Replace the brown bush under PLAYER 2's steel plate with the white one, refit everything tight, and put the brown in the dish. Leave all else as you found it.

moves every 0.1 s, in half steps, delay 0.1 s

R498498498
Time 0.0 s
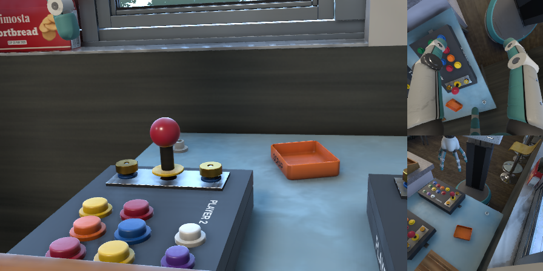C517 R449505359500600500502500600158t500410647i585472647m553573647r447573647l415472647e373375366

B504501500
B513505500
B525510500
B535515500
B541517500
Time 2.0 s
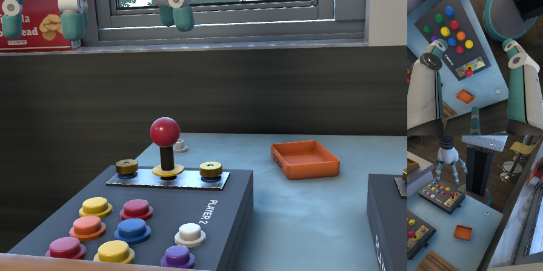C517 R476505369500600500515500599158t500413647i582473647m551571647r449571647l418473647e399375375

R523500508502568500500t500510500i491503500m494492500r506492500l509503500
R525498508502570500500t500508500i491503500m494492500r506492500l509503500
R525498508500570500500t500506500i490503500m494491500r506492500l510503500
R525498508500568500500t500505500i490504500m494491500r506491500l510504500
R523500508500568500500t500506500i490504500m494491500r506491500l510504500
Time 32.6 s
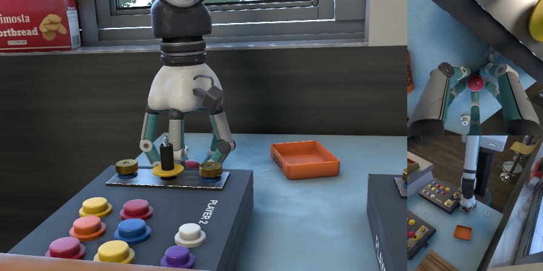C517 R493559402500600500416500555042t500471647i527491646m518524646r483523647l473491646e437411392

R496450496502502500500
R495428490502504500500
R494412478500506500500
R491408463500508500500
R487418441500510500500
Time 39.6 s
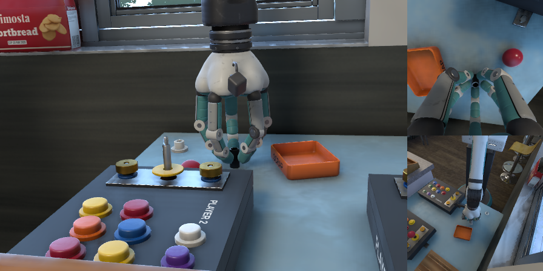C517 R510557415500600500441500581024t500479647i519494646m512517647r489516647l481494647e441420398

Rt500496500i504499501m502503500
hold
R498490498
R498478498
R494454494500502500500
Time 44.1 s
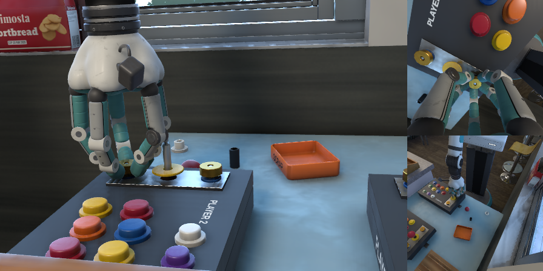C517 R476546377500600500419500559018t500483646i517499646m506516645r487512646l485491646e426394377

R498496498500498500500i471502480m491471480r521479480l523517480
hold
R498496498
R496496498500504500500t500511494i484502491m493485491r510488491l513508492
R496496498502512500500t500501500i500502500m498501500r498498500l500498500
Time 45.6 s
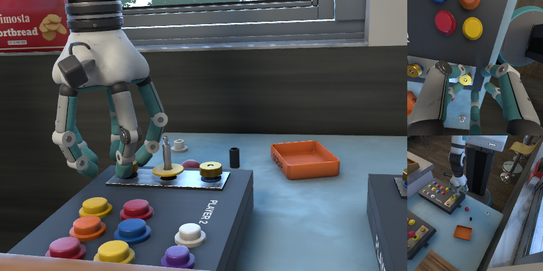C517 R470545379500600500446500584048t500465646i530491646m517525647r482524646l467488646e424392378

R526498526t500502501l498500500
R523500532t500504501i501499500l503501501
R511500539t500507500r499501500l505502501
R493500543t500510499l504501501
R476500530t500511498
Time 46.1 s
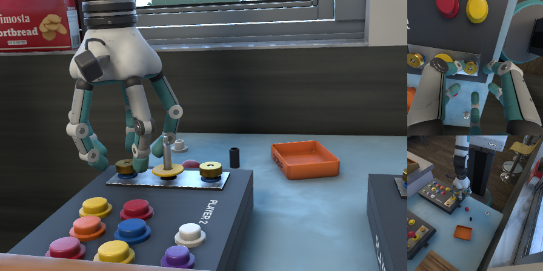C517 R474545385500600500448500586061t500456648i535489647m521529646r479529647l462488646e425393383

R464498503t500509498
R466498479t500502499
R475498464t500498500
R489498459t500496501
R503500456t500493502
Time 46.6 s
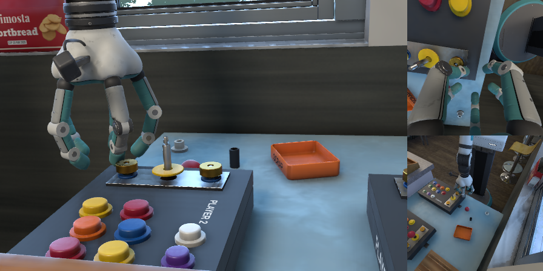C517 R467545386500600500448500585053t500469645i535489647m521529646r478530647l465488647e423391383

R519498466t500490503
R534498493t500489503
R534498519t500492502
R525498534
R511498541t500501500
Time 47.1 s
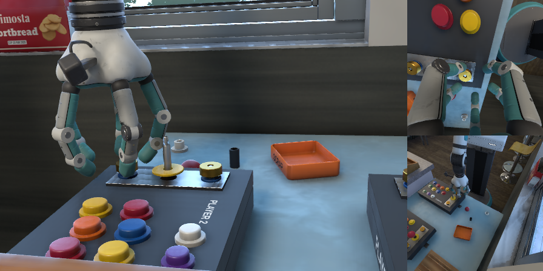C517 R472545382500600500448500586061t500458648i535489647m521529646r478530647l465488647e424392380

R496498544t500505500
R478500530t500509499
R466500503t500510498
R464498479t500509498
R465498463t500504499
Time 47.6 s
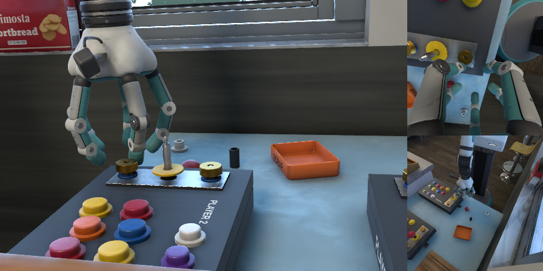C517 R472545390501600500447501585058t500462647i535489647m521529646r478530647l465488647e423392385

R482498455
R502500454t500495501
R520500468t500492502
R532500495t500491503
R534498519t500492502
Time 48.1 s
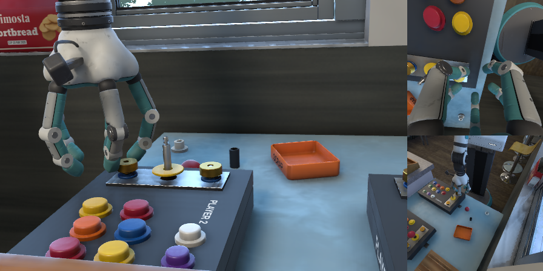C517 R468545381500600500448500585053t500470645i535489647m521529646r478530647l465488647e423391379

R529498534t500496501
R513500543
R496500546t500505499
R478498532t500508499
R464498503t500509498
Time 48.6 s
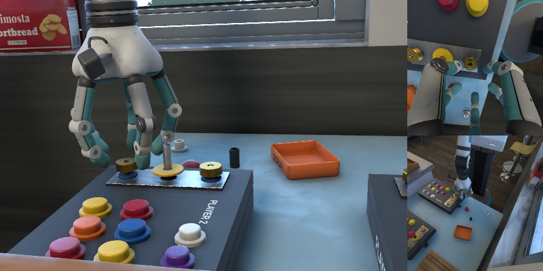C517 R474545388500600500448500585062t500455648i535489647m521529646r478530647l465488647e424393384

R464498479t500508498
R469498462t500504499
R484498455t500499501
R502500454t500495502
R520500468t500492502
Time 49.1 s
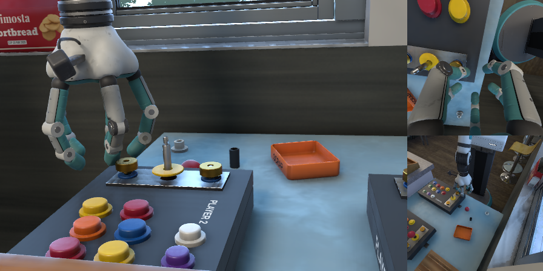C517 R467544385500600500448500585052t500471644i535489647m521529646r478530647l465488647e422390381

R532500495t500491503
R534498519t500492502
R529498536t500496501
R513500543
R496498544t500506499
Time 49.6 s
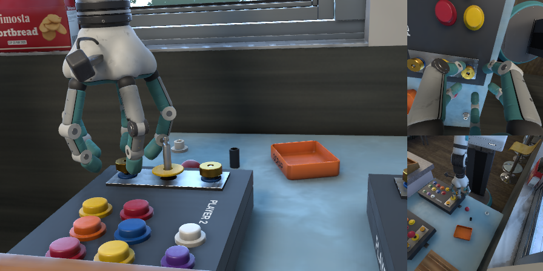C517 R473544383500600500449500586062t500456648i535489647m521529646r478530647l465488647e424392381

R487498535t500508498
R487498517t500509498
Rt500506499
Rt500502500
Rt500499500
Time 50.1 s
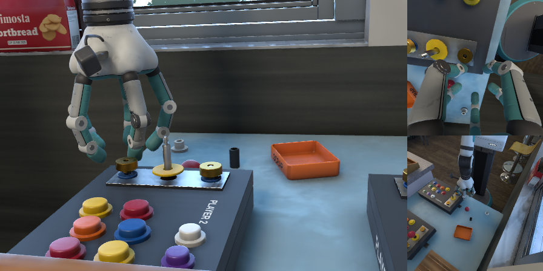C517 R472544391500600500448500585057t500464646i535489647m521529646r478530647l465488647e424392385

hold
R496498498t500499500
R483498489
R470498480
R470498470
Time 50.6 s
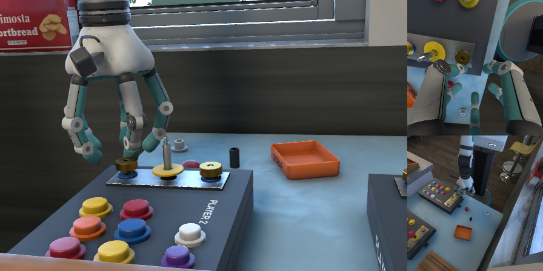C517 R471544390500600500448500585056t500465646i535489647m521529646r478530647l465488647e423392385

R479498460
R494498452t500494502
R511498457t500491503
R526498480t500490503
R533500507t500491502
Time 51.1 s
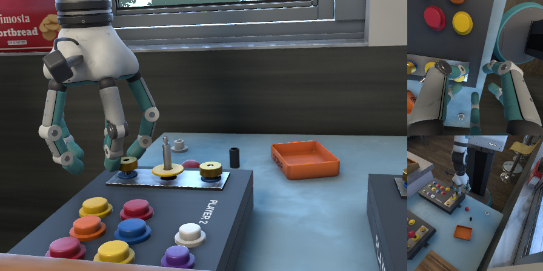C517 R468544380500600500448500585056t500465646i535489647m521529646r478530647l465488647e422390380

R528498528t500496501
R519496537
R501498542t500504500
R487498539t500507499
R471498518t500510498
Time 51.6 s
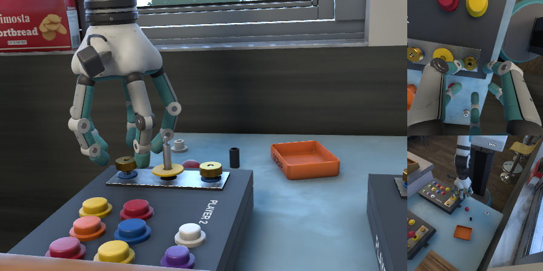C517 R474544388500600500448500585063t500454649i535489647m521529646r478530647l465488647e424392383

R463498491t500509498
R465500469t500507498
R475498458
R492500452t500497501
R509500455500500500500t500493502
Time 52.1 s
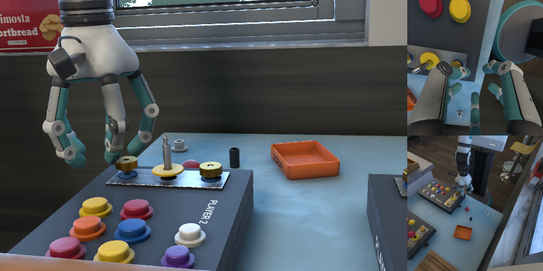C517 R467544385500600500447500585052t500471644i535489647m521529646r478530647l465488647e422390382

R527500464500490500500t500491503
R536500475500480500500t500490503
R535500485500478500500t500493502
R525498488500482498500t500499500
R513498493500490498500
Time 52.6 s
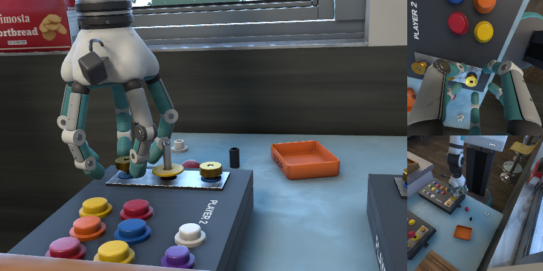C517 R474544377500600500437500578059t500461647i535489647m521529646r478530647l465488647e424392378

R504498496t500502499
hold
R498498498500500500500t500501500
Rt500501500i498500500m499499500r501498500l502501500
Rt500505500i495501500m497496500r503496500l505502500
Ri495502500l505502500
Rt500505500i495502500m497496500r503496500l505502500
Rt500505500i495502500m497496500r503496500l505502500
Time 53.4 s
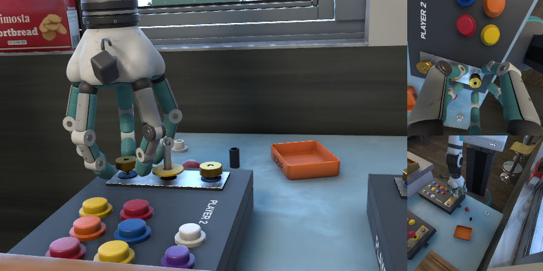C517 R476544377500600500435500576050t500467646i531490647m519527646r480527647l468490647e425393377

Rt500505500i495502500m497496500r503496500l505502500
Rt500505500i495502500m497496500r504496500l506501500
Rt500505500i495502500m497496500r504496500l506501500
Rt500505500i495502500m497496500r503496500l506502500
Rt500505500i495501500m497496500r503495500l506502500
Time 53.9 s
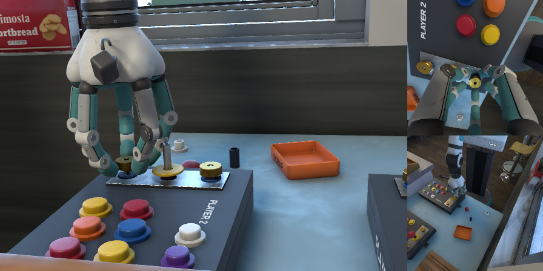C517 R476544377500600500435500576035t500474646i524492647m515521647r485521647l476492647e425393377

Rt500505500i494501500m497496500r503495500l506502500
Rt500505500i494502500m497496500r503495500l506502500
Rt500505500i494502499m497496500r504495499l501501499
Rt500505500i499500499m497495500r502497499
Rt500502498i494502496m497496497r503496497l508502496
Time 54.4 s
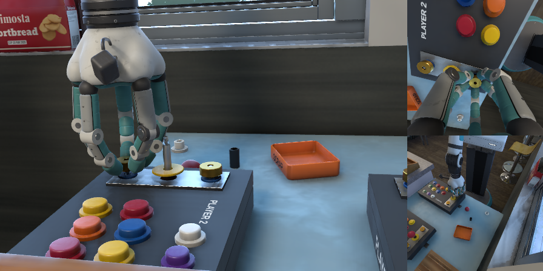C517 R476544377500600500435500576022t500481647i518494648m512516647r489515648l482494648e425393377

Rt500505496i489503494m495493494r506492494l513504494
Rt500506496
R498494498
R498492498
R498492498i489503495m494493496r506492495l512504494
Rt500507497i488503494m493492495r507491495l513504494
Rt500508496i486504493m492491494r508490494l514505493
hold
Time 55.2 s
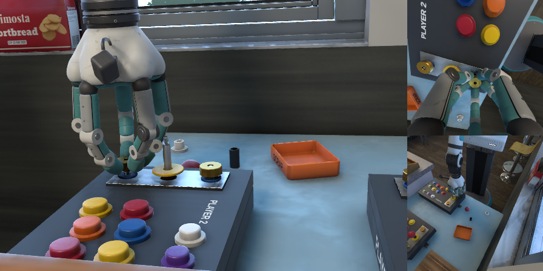C517 R476544377500600500435500576020t500482646i517494647m511515646r489514647l483494647e425393377

R498494498500502500500l515505492
R498494498500508500500
R498496498500516500500
R498498498500520500500
R498498498500520500500
R498498498500514500500
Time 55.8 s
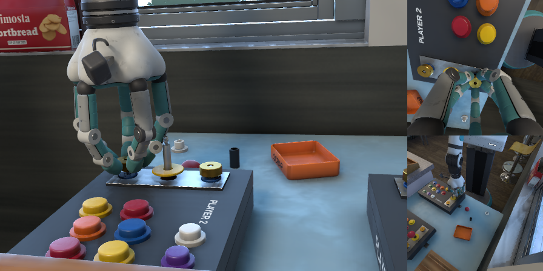C517 R476544377500600500443500582020t500482646i517494647m511515646r490515647l483495647e425393377

hold
Rr507489493l514503493
hold
Rt500506497i490503495m494493496r505492495l511503495
R496498500t500502499i496501498m498498498r502497498l504501498
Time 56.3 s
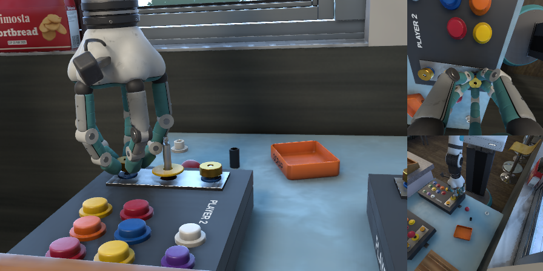C517 R476544377500600500448500585020t500483646i517494647m511515646r490514647l483494647e425393377

R494498500t500499500i501500500m500501500r500501500l500501500
Rm500501500r500501500l499500500
R494498500m500501500r500501500
R490498501t500500499i501500500m501501500r500501500l499500500
R488498501t500498500i503499500m502503500r498503500l498500500
R480498504t500494499i507498499m504505500r496506500l493499498
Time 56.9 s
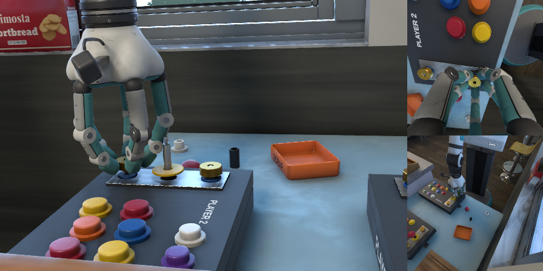C517 R475544377500600500448500585023t500480647i519494647m512516646r489516647l480493648e425393378

R475498508t500490499i509497499m506508500r494508500l490498497
R469498509t500487498i510497500m507509500r493509500l488497497
R473498510t500486498i511496500m507510500r493509500l487496497
R495498514t500493500m504506500l490497498
R520498521t500500501l496499500
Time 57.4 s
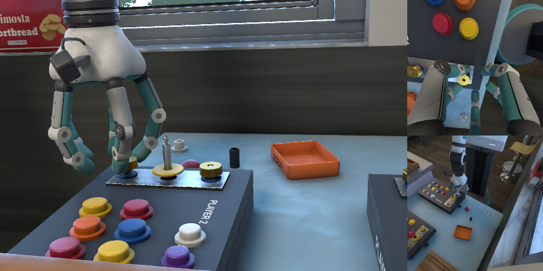C517 R470544379500600500448500585052t500463645i531490647m520527646r481526647l465489645e423391379

R526498528l502500502
R519498537t500505500l504501502
R499500542t500507499l504501501
R483500539t500510498
R469500516t500508499
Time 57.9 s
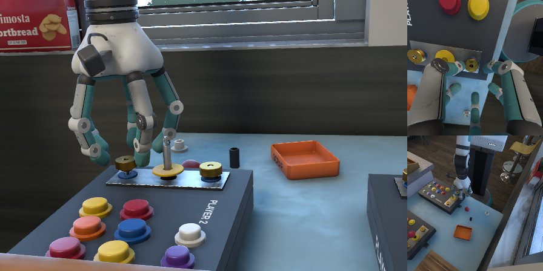C517 R475544386501600500448501585061t500457648i535488646m521529646r479530647l463488646e424392383

R467498489t500502500
R471498468502500500500t500498500
R481498461
R497498456t500494501
R512498455500498500500t500492503
